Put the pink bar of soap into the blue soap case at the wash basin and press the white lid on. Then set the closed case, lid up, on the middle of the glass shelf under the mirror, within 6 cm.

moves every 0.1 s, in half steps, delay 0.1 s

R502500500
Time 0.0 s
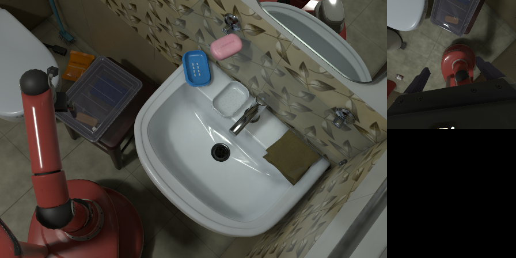C570 R424812365500600500600500504110e437791287

R502494500
R502482500e500484500
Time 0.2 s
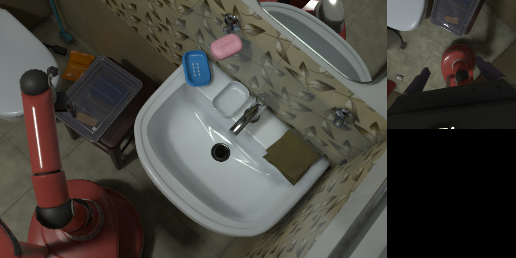C570 R424811365500600500600500504110e437791287

R502468498e500466498
R502454498e500454500
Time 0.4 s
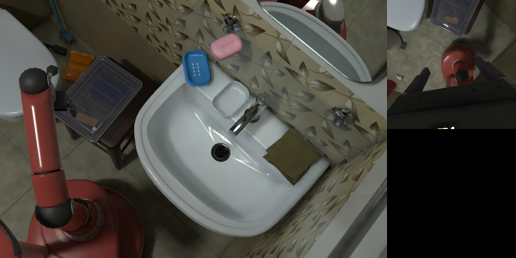C570 R424807365500600500600500504110e437787287

R502444498e500454504
R502444500e500456506
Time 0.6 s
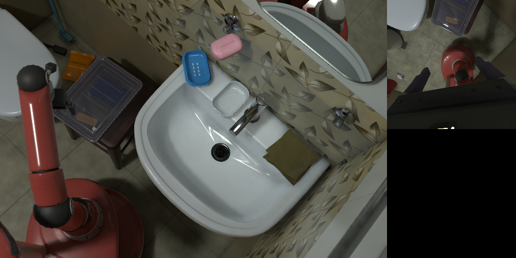C570 R424803365500600500600500503110e437783288

R502454500e500458502
R502460500e500458498
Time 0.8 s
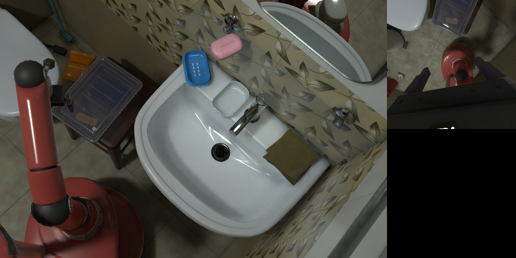C570 R425798365500600500600500503110e437778288

R502460500e500456498
R500456500e500456498
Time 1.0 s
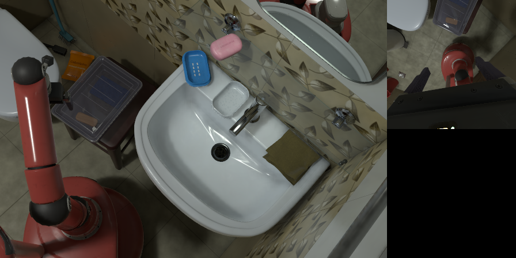C570 R425794365500600500600500503110e437774288

R500456498e500456498
R502462498e500456496
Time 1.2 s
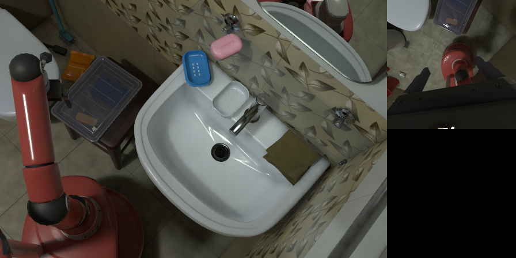C570 R424789365500600500600500504110e437769288

R504476500e502464494
hold
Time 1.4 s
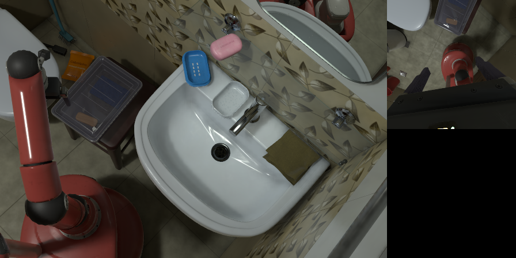C570 R424786365500600500600500504110e437765287

hold
hold
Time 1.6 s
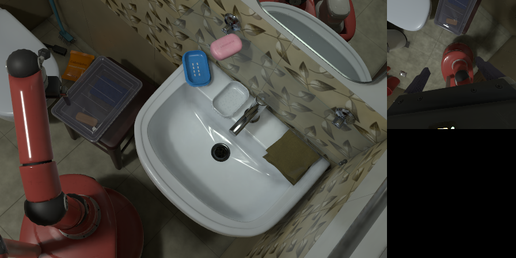C570 R425786365500600500600500503110e437765287

hold
hold
R530500513510514500470
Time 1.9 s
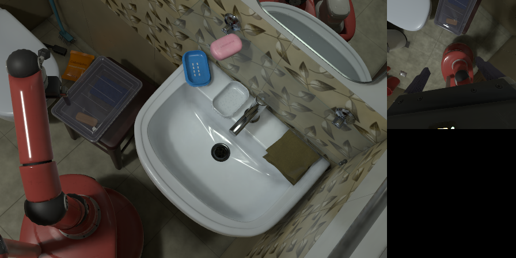C570 R425786365500600500600500503110e437765287

R561500528520530501500
R593500541530542497500
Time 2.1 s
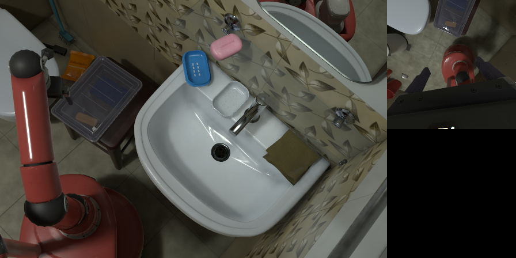C570 R430786368500600507600500494095e437765285

R606500548534548493500
R616498550536552489500
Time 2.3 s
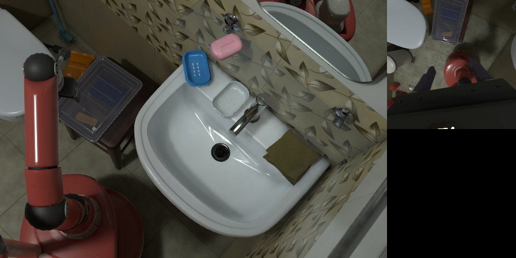C570 R444787374506598521596500472080e437765283

R620498550534552487500
R622498548531550485500
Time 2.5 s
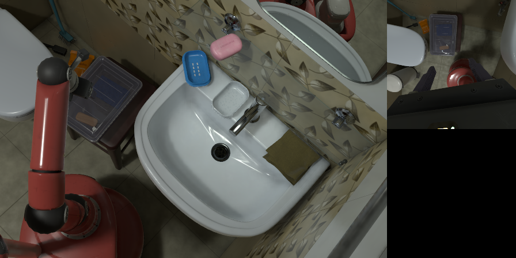C570 R453786378513595528591500459080e437765282

R622498546527548485500
R623498542521546485500
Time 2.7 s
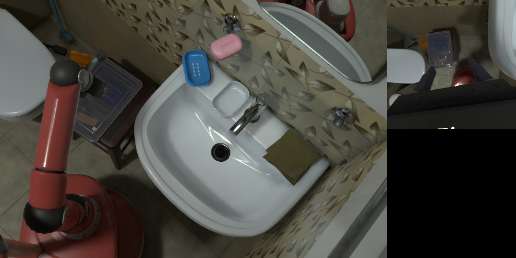C570 R465786382523591534583500444080e436765284

R623496540519546485500
R623496538517544485500
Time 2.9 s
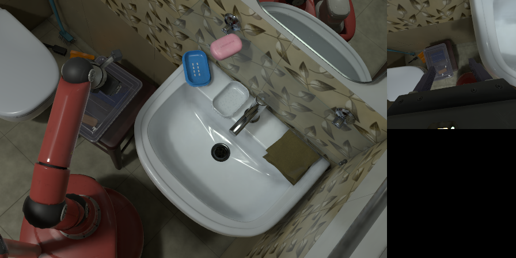C570 R478786387533588535573500431080e436765288

R623496536515544484500
R623496536513542482500
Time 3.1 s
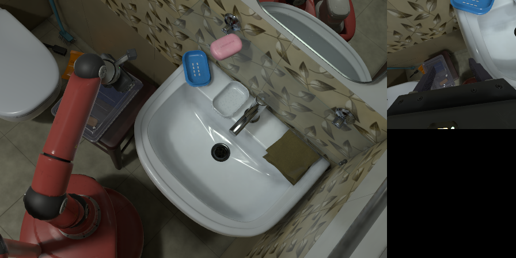C570 R490786390543584533561500421080e436764294

R623494536511542480500
R623494534509542480500
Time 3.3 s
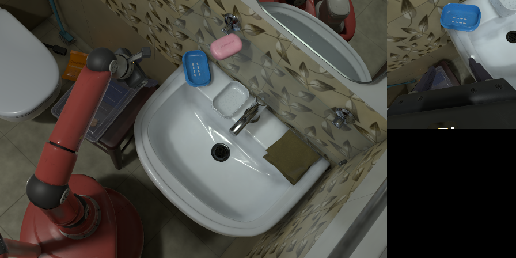C570 R503785394552580529549500413080e437764302

R621496532509544480500
R617496530509542480500
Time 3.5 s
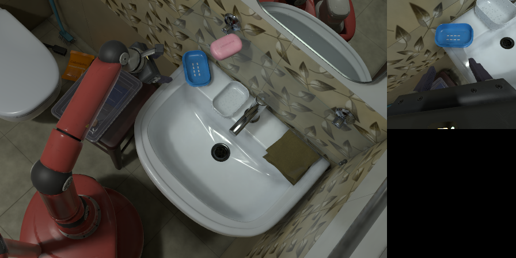C570 R515785397562576522535499406080e439766311

R609494528507538482500
R587494523505530484500
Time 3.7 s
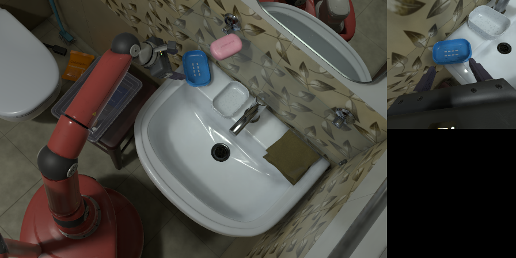C570 R527785400569571515521500402080e442768321

R563496516502522488500
R532496505502512492500
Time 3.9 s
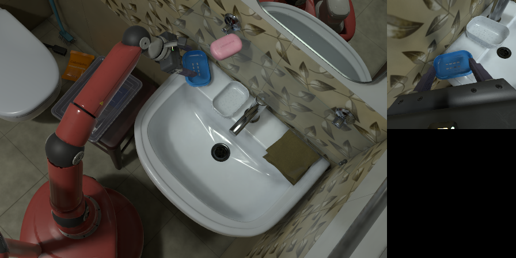C570 R534784403573568510513500401080e444771328

R512498500
hold
